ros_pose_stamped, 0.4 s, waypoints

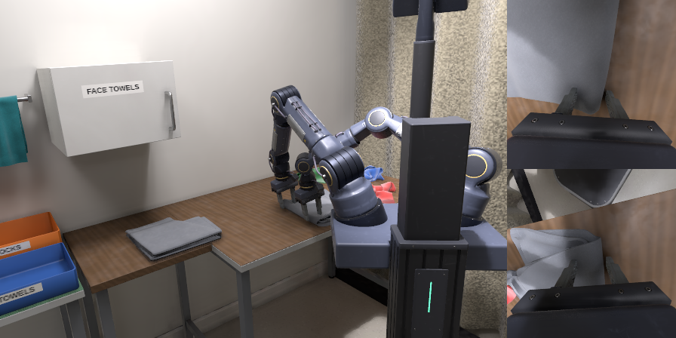R 323 292 35, 9 -13 -99, -58 80 -16, 54. L 472 400 25, 10 -13 -99, -58 80 -16, 54. Base. Camera -1137 306 665, 95 14 -28, 13 -99 -6
right_pose: {position: {x: 0.3234, y: 0.2921, z: 0.0349}, orientation: {x: -0.310, y: 0.947, z: -0.077, w: 0.023}}
right_gripper: {position: 0.0541}
left_pose: {position: {x: 0.4718, y: 0.3998, z: 0.0254}, orientation: {x: -0.308, y: 0.948, z: -0.078, w: 0.027}}
left_gripper: {position: 0.0539}
base: {forward: 0.0000, left: 0.0000, turn_left: 0.000}

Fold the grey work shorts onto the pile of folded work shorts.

right_pose: {position: {x: 0.3258, y: 0.2925, z: 0.0211}, orientation: {x: -0.309, y: 0.948, z: -0.073, w: 0.026}}
left_pose: {position: {x: 0.4715, y: 0.3997, z: 0.0221}, orientation: {x: -0.309, y: 0.948, z: -0.075, w: 0.023}}
base: {forward: 0.0000, left: -0.0002, turn_left: 0.000}
